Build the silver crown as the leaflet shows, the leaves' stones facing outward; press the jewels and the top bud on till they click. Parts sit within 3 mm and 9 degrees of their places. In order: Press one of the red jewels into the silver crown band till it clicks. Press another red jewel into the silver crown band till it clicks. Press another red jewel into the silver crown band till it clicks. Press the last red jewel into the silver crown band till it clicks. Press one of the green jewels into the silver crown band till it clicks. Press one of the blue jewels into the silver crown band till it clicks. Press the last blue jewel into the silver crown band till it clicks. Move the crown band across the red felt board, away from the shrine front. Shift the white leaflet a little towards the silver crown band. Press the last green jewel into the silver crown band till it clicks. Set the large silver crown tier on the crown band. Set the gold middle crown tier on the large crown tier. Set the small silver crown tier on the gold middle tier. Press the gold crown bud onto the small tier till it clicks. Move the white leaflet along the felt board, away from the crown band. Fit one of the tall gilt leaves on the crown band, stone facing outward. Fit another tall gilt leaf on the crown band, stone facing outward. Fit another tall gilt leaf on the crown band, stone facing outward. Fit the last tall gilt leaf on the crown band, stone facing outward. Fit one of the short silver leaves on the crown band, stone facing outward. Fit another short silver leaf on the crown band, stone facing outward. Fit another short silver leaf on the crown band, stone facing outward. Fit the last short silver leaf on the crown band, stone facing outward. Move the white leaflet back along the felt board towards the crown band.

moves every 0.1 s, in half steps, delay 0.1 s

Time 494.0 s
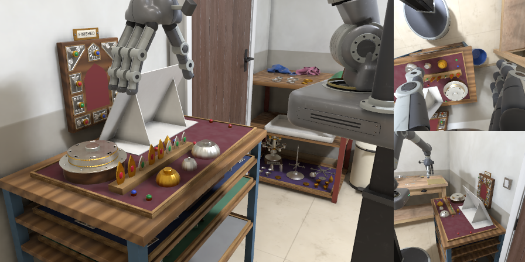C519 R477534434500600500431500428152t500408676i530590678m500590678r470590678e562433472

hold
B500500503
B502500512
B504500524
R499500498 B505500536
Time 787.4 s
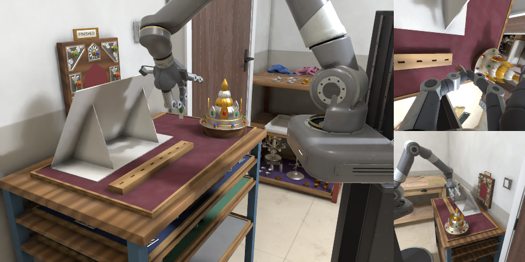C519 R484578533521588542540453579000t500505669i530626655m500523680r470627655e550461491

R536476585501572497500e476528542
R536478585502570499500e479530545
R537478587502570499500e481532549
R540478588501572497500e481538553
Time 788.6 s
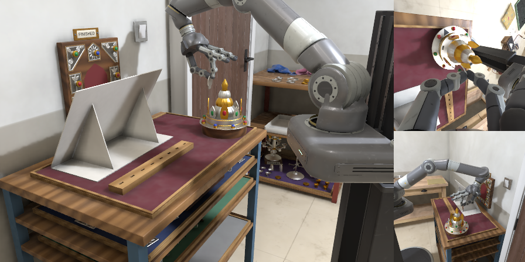C519 R511563592538588471569452446000t500505669i530626655m500523680r470627655e541491530

R522576541499534498500
R510584515500512500500
R501572502
R499552498
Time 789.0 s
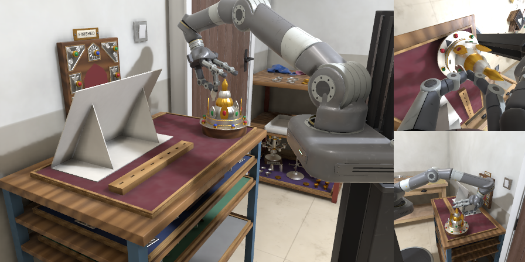C519 R515577599531587462556451433000t500505669i530626655m500523680r470627655e543504541

R500528500
hold
hold
hold
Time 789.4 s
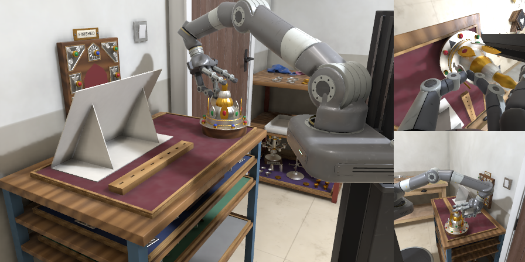C519 R515585599531587463556451433000t500505669i530626655m500523680r470627655e543506542

hold
R500506500499498498500
R500514500
R499516498501498497500
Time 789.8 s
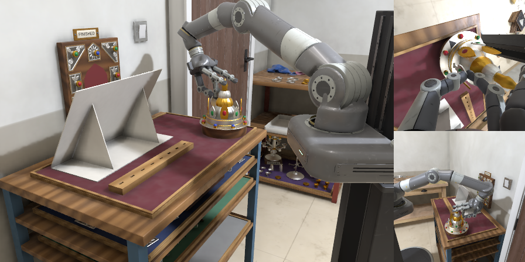C519 R515586599532587463556451434000t500505669i530626655m500523680r470627655e543506542

R499510498
R499508498500498500500
R500512500
R501514502
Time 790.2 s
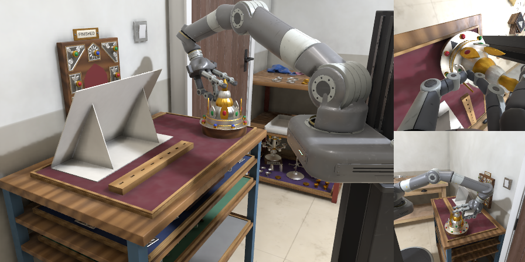C519 R514588599533587463557451434000t500505669i530626655m500523680r470627655e542507542

R500512500
R500510500
R500510500
hold
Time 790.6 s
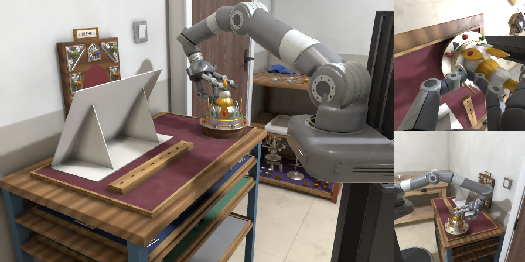C519 R515591599533587463557451434000t500505669i530626655m500523680r470627655e542508542

hold
Rt500493504m500503500
Rt500488506m500505500
Rt500484508m500505500
Rt500487506
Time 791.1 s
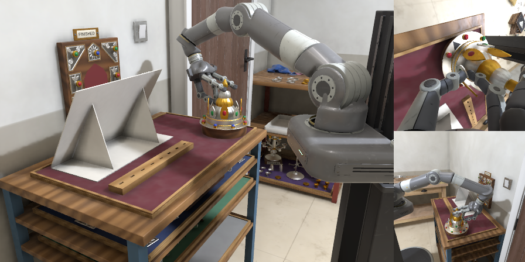C519 R515591599533587463557451434000t500503670i530626655m500525680r470627655e542509542

Rt500495502m500500499
Rm500498498
Rt500500498
Rt500500499
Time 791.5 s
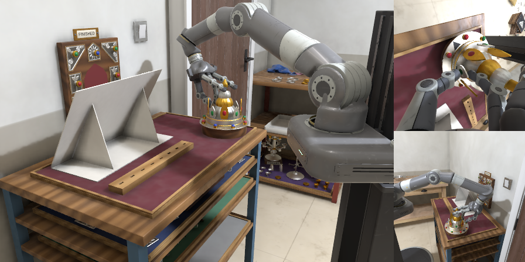C519 R515591599533587463557451434014t500490676i530626655m500527679r470627655e542509542

Rt500499499
Rt500499500
hold
hold
R499478498
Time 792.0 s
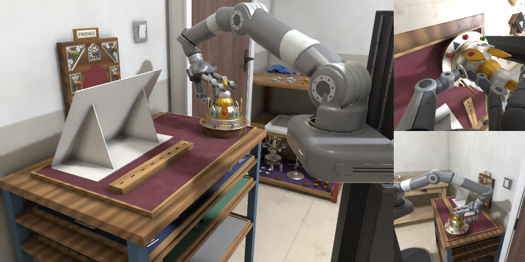C519 R515591599533587463557451434013t500490675i530626655m500526678r470627655e542509542

R499452498
R502426495504494503500e513458485
R505410493505486506500
R507398488509476509500
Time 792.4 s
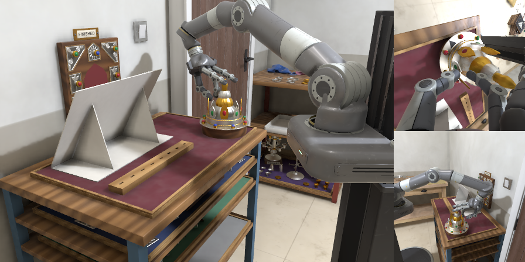C519 R514582599533588465559452435013t500490675i530626655m500526678r470627655e543503540

R507400483510470513500
R507410481510470513500
R507422486508474512500
R504440489505478511500
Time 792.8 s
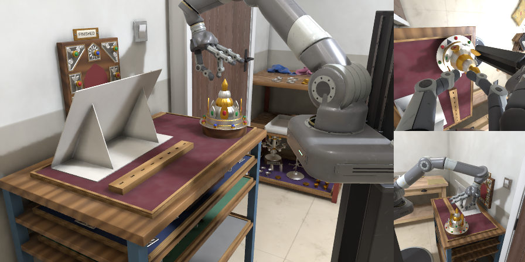C519 R516560596530593479575463445013t500490675i530626655m500526678r470627655e549484529

R504458494503484507500
R503476496
Re507496501
R500502500500500500500
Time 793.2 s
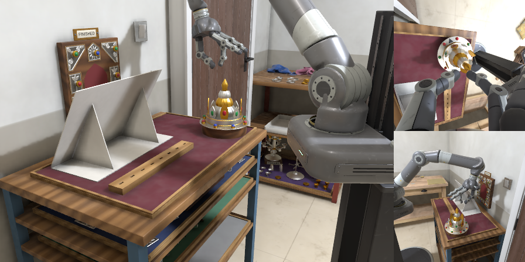C519 R517550594527595485583469454013t500490675i530626655m500526678r470627655e553477523

hold
hold
hold
hold
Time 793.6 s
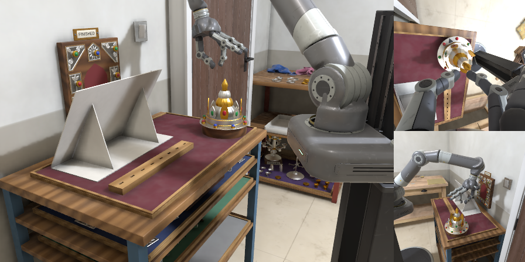C519 R517550594527595485583469454013t500490675i530626655m500526678r470627655e554476523

Rt500462502i500437525m500520500r500437525
Rt500452501i500436524m500530500r500440523
Rt500454501i500457514m500529501r500454514
Rt500467499i500492500m500527500r500492500
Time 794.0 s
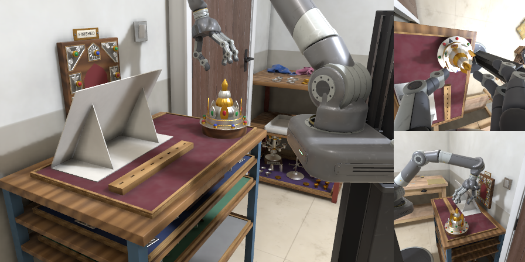C519 R517551594527595485583469454067t500457678i530572679m500547679r470574679e554476523

Rt500465498i500511499m500528499r500510499
Rt500465498i500519500m500531499r500520500
Rt500476500i500513501m500519500r500516500
Rt500488500m500508500
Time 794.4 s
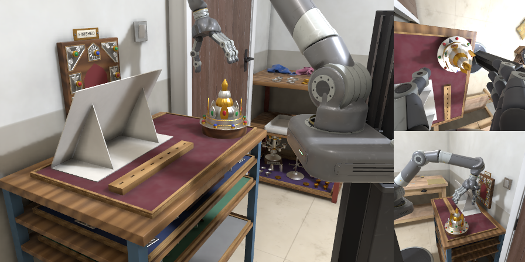C519 R517550594527595485583469454145t500416677i530585678m500584679r470586678e554476523

Ri500504500m500504499r500502500
R496498497500496500500t500502499i500496499m500497499r500495500
R484496485500482500500t500509499i500490499m500490499r500488500
R471494472500466500500t500509499
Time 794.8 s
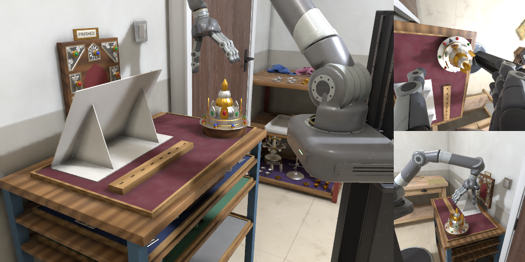C519 R516550594527595486585469457150t500412677i530585679m500586679r470586679e554476523

R460492457500452500500t500509498i500489499m500490499r500490499
R455490453501444502500t500508499i500488500m500489500r500489500
R453490452501442502500t500507500i500488500m500488500r500489500
R453490452500442500500t500507500i500487500m500488500r500488500
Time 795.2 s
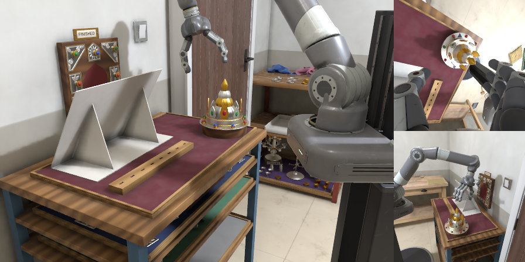C519 R507549585530595497595470492124t500423676i530570678m500571678r470571678e553471516

R453492452500442500500t500507500i500488500m500488500r500489500e509480467
R455492453501442502500t500508500i500488500m500488500r500489500
R455490453499444503500t500508500i500488500m500488500r500488500
R453490452498442501500t500509500i500488500m500488500r500488500
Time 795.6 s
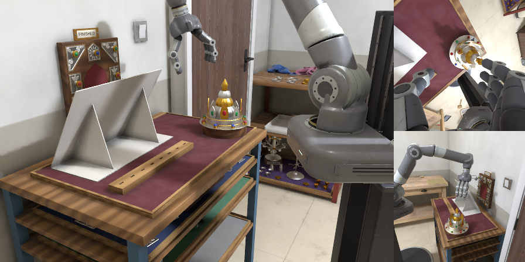C519 R497547575527596511589470535102t500431676i530555678m500556678r470557678e554466508

R453492454500442500500t500510500i500488500m500488500r500488500
R455492453501444502500t500511499i500488500m500488500r500488500
R456490450499442503500t500511499i500488500m500488500r500488500
R455490453498442501500t500511500i500488500m500488500r500488500
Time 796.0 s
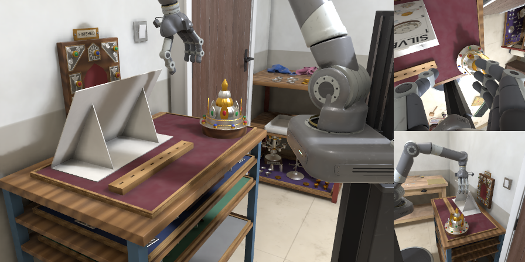C519 R486545564520596522565471570076t500442676i530541678m500542678r470543678e556462500

R454490455498442501500t500512500i500495500m500495500r500489500
R455490453498442501500t500512500i500495500m500495500r500495500
R457490452498444501500t500512500m500496500r500496500e515490489
R456492454498442501500t500512500
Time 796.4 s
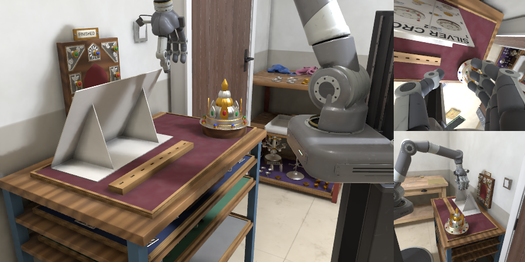C519 R476543553508596527527472592055t500455676i530532678m500533678r470532678e559459495

R455492457498442501500t500501500m500499500
R454492455498442501500t500507498i500495499m500495499r500495499
R456490454498442501500t500504500i500499500m500499500r500500499
R457490456498442501500t500505500i500501500r500501500
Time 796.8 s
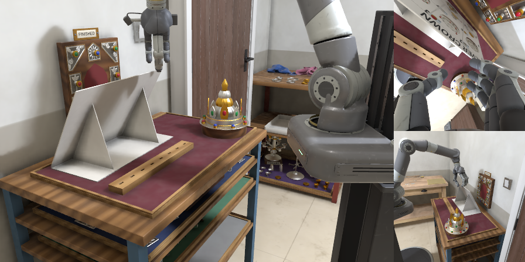C519 R465541543496596527483473595043t500463675i530529678m500529678r470529678e560458493

R455490457498442501500t500500501i500502500r500502500
R454492455498442501500t500507498i500497499m500497499r500497499
R454492455498442501500t500502500i500501500m500501500r500501500e497506512
R454494455498444501500e495508518
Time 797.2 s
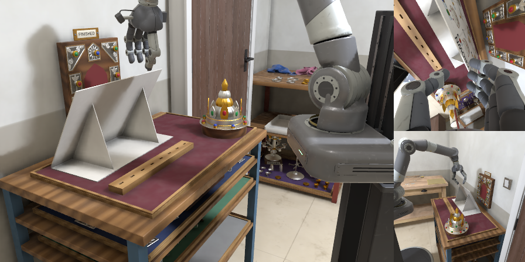C519 R456539534486596523447473581040t500466676i530529678m500529678r470529678e560458493

R457502461500446500500i500502501r500502501
R460512463500450500500
R475528474498468501500
R490536487498484501500
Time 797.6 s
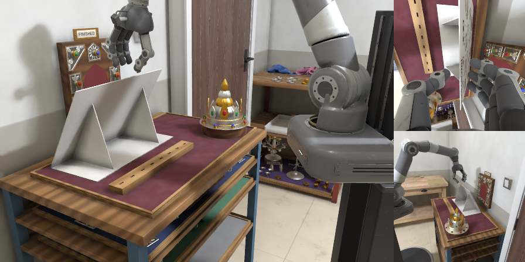C519 R446540524478597514417474550039t500467676i530531678m500530678r470531678e558460497

R499524498
hold
hold
R500500500
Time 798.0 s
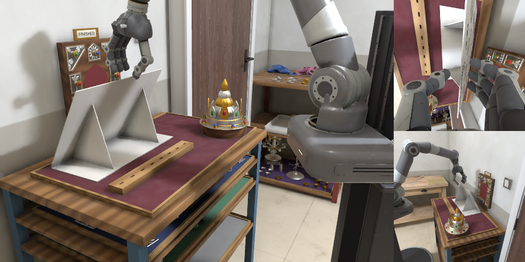C519 R445545523477597512415474546039t500467676i530531678m500530678r470531678e557461498

R498504501
R494514505
R491524509
R487526510
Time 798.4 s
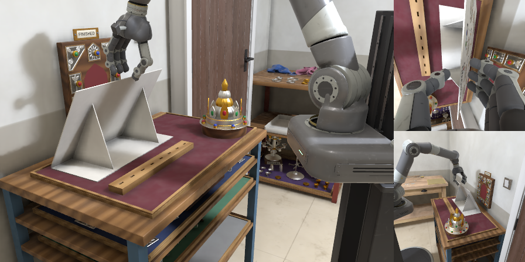C519 R444547524477597512415474546039t500467676i530531678m500530678r470531678e556462499

R488526508
R489522505
R489520505
R491516504
